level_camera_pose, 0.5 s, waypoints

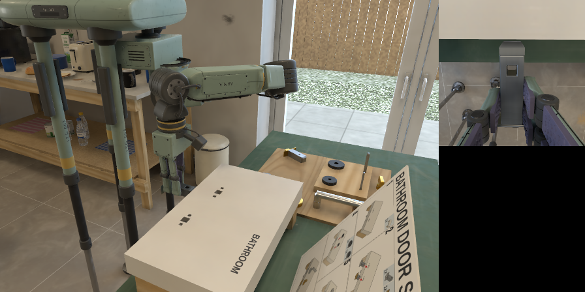R -109 425 693, 0 100 1, -46 0 -89, 21. Base. Camera 529, 0 42 91, 100 1 0
R473606423500600501454500411021 B500500500

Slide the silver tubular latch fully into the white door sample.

R476606422499600500454500411009
